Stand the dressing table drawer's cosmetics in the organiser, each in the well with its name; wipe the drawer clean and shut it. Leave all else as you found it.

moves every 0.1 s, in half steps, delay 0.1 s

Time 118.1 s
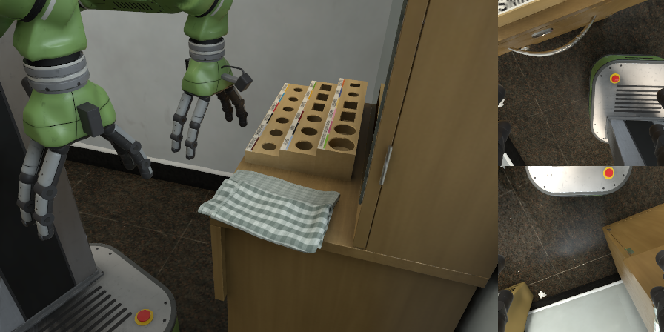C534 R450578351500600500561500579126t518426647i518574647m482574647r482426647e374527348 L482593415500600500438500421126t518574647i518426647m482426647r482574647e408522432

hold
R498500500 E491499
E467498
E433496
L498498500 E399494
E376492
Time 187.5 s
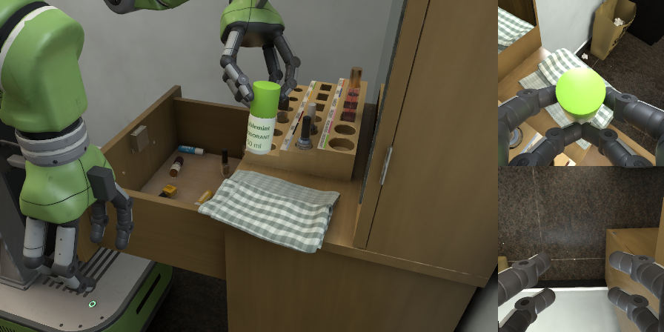C534 R454587333500600500530500595050t518467647i518533647m482533647r482467647e398546382 L507559383515572432407488466031t518523646i518476646m482496646r482506646e439538470

L598500517515452489500
L587506531511464488500
L568508537508478491500
L544508534505488494500
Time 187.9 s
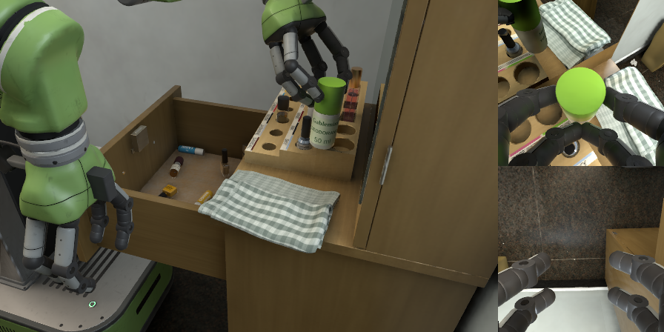C534 R454587332500600500530500595050t518467647i518533647m482533647r482467647e398546382 L528558385539577449423497436031t518523646i518476646m482496646r482506646e446533463

L523504526
Lt500481493i500529488
hold
hold
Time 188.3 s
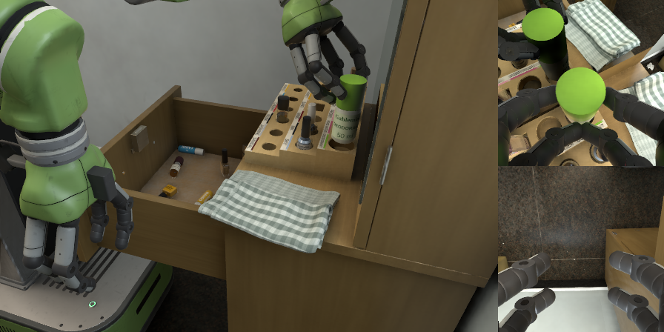C534 R454587333500600500530500595050t518467647i518533647m482533647r482467647e398546382 L535560390543577453427500432031t518523646i518476646m482496646r482506646e448533464

L499502503
L499506503
L499510503
L496510501
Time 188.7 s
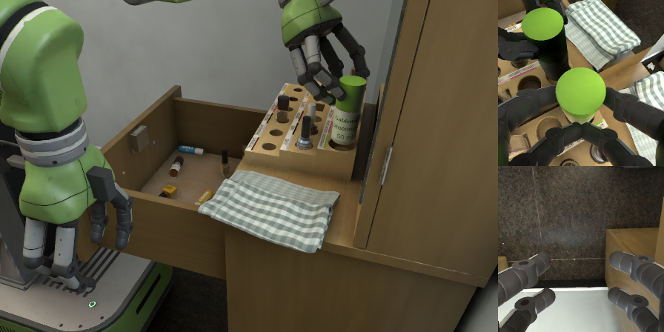C534 R454587333500600500530500595050t518467647i518533647m482533647r482467647e398546382 L535560390543577453427500432031t518523646i518476646m482496646r482506646e448533464

L496510501
L498510501
L499510503
L499510503
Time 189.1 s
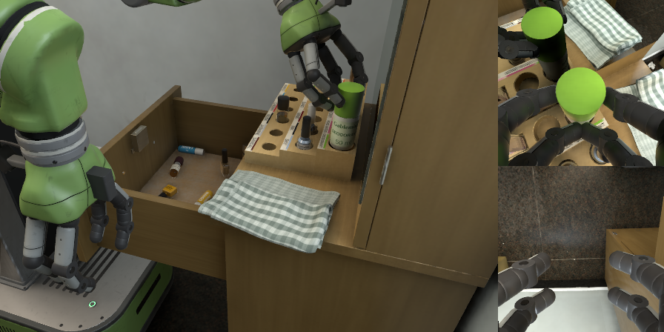C534 R454587333500600500530500595050t518467647i518533647m482533647r482467647e398546382 L535563390543577453427500432031t518523646i518476646m482496646r482506646e447534464

L499510504
L499510503
L499508503
L497508503
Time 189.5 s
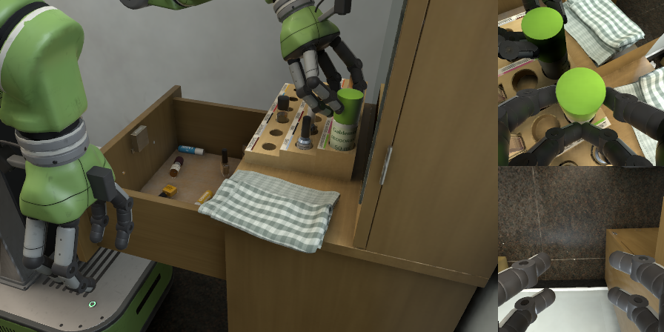C534 R454587333500600500530500595050t518467647i518533647m482533647r482467647e398546382 L535566390543577453427500432031t518523646i518476646m482496646r482506646e447535465

hold
L499500503
hold
hold
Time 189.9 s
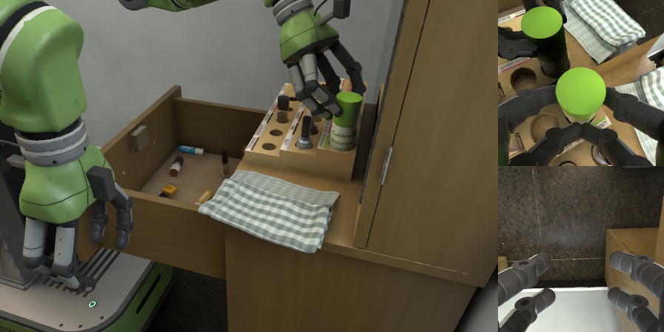C534 R454587333500600500530500595050t518467647i518533647m482533647r482467647e398546382 L535567390544577453427500432031t518523646i518476646m482496646r482506646e447535465

Lt500488496i499520493m500518491r500483491
Lt500497499i500505499m500504498r500496498
Lt500501500i500499500m500499500r500501500
Lt500501500i500499500m500499500r500501500
Lt500501500i500498500m500498500r500501500
Lt500502500i500498500r500502500
Lt500507500i500493500m500491500r500509500
Lt500511500i500490500m500481500r500519500
Lt500508500i500493500m500478500r500520500
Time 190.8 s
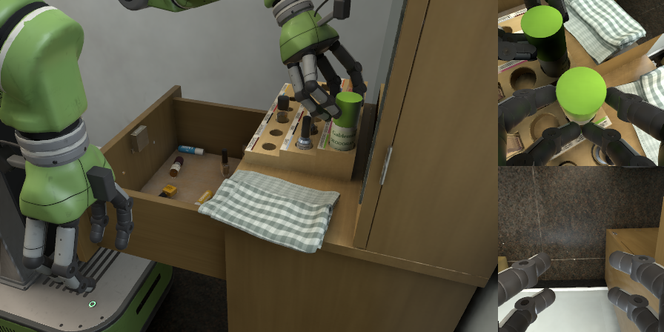C534 R454587333500600500530500595050t518467647i518533647m482533647r482467647e398546382 L535567390543577453427500432040t518528647i518471646m482492646r482510646e447535465

Lt500502500i500498500
Lt500498500i500502500m500491500
Lt500496500i500503500r500503500
Li500504500
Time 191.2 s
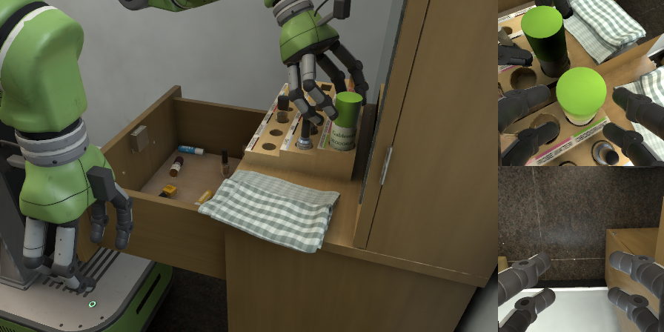C534 R454587333500600500530500595050t518467647i518533647m482533647r482467647e398546382 L535567390543577453427500432053t518534647i518466646m482471646r482529646e447535465

hold
hold
hold
L489484512
L474470525501502497500
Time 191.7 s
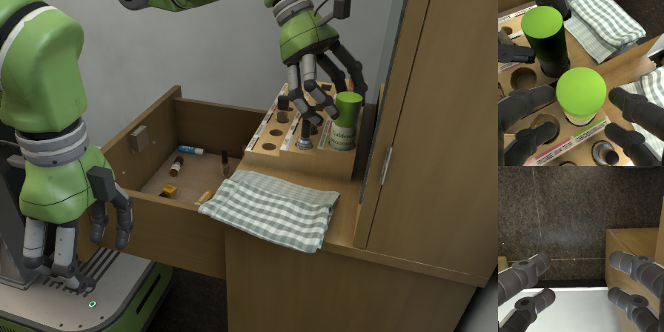C534 R454587333500600500530500595050t518467647i518533647m482533647r482467647e398546382 L535567390543577453427500432046t518531647i518469646m482470646r482530646e447535465

L451474543513510489500
L431490553527518479500
L427504554538526473500
L432512551543530472500
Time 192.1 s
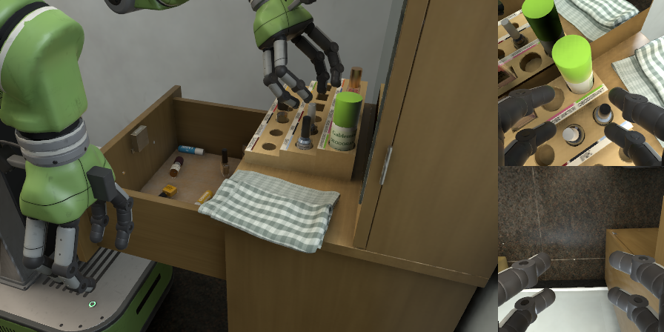C534 R454587333500600500530500595050t518467647i518533647m482533647r482467647e398546382 L524563399548577458422516440046t518531647i518469646m482470646r482530646e439538470

L439520546548532472500
L443526545550532474500
L445530547553534475500
L445534551554534477500
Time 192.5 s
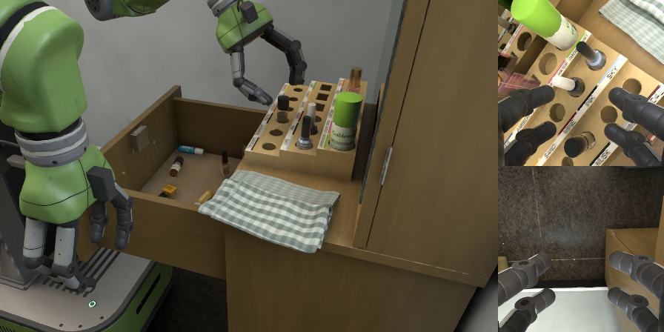C534 R454587333500600500530500595050t518467647i518533647m482533647r482467647e398546382 L512567409555579473417547469046t518531647i518469646m482470646r482530646e427544476

L443542558552534479500
Re500498500 L444552562553532483500e452530542
L448562562556532484500
L455570558557532486500
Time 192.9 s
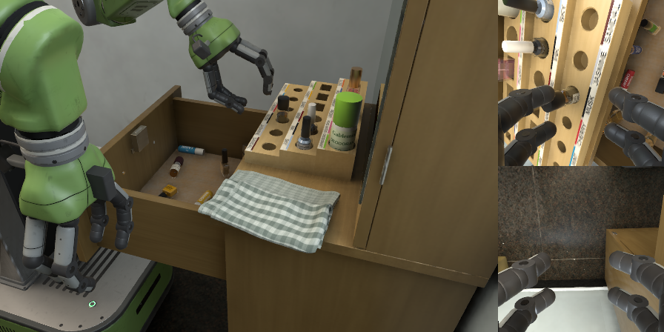C534 R454587333500600500530500595050t518467647i518533647m482533647r482467647e398546382 L501576421562578489423563510046t518531647i518469646m482470646r482530646e416549484

L468572550557532488500
L477574541557530488500
L486572530558530490500
L494568521556528493500
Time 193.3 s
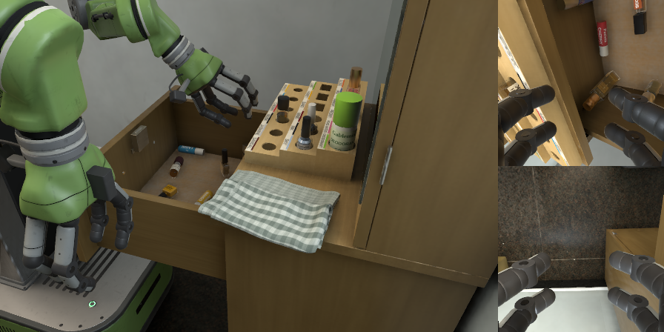C534 R454587333500600500530500595050t518467647i518533647m482533647r482467647e398545382 L495591431568573505435556552046t518531647i518469646m482470646r482530646e410553491

L502564514557526495500
L511564513560524496500
L521564514560524498500
L533564519559522500500
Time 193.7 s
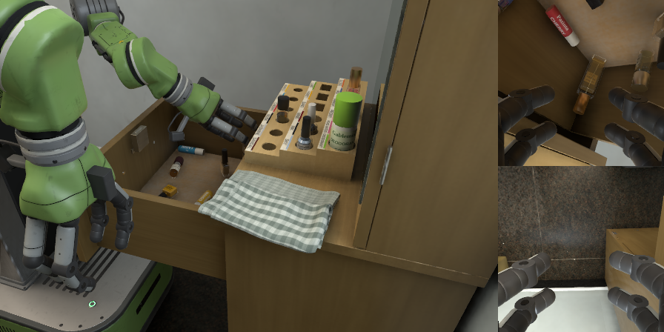C534 R454587333500600500530500595050t518467647i518533647m482533647r482467647e398545382 L497605435573565522450529581046t518531647i518469646m482470646r482530646e411556488

L550558524547516502500
L557548528533512504500
L550530524518506503500
L535514518506502500500
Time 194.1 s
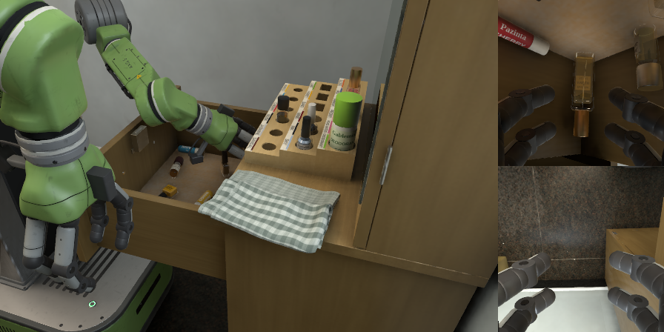C534 R454587333500600500530500595050t518467647i518533647m482533647r482467647e398545382 L507616440575558533459501591046t518531647i518469646m482470646r482530646e417558480

L518504511
hold
hold
hold
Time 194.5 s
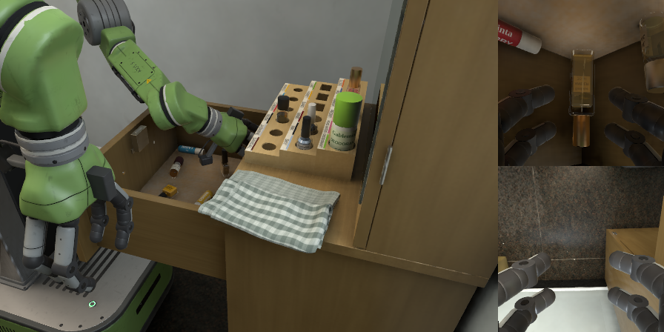C534 R454587333500600500530500595050t518467647i518533647m482533647r482467647e398545382 L510618441575557533459500591046t518531647i518469646m482470646r482530646e419558479

Lt500497500i500503500m500502500r500498500
Lt500495500i500505500m500505500r500495500
hold
Lt500495500i500505500m500504500r500496500
Lt500495500i500505500m500504500r500496500
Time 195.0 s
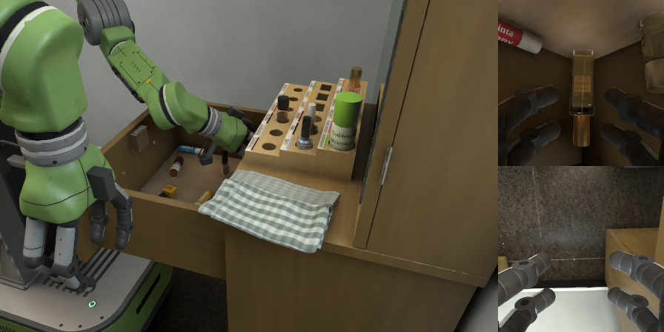C534 R454587333500600500530500595050t518467647i518533647m482533647r482467647e398545382 L510618441575557533459500591037t518527647i518474646m482474646r482526646e419558479

Lt500498500i500501500m500501500r500499500
Lt500495498i500507498m500508498r500492498
Lt500499500i500502500m500501500r500499500
Lt500496499i500506499m500506499r500494499
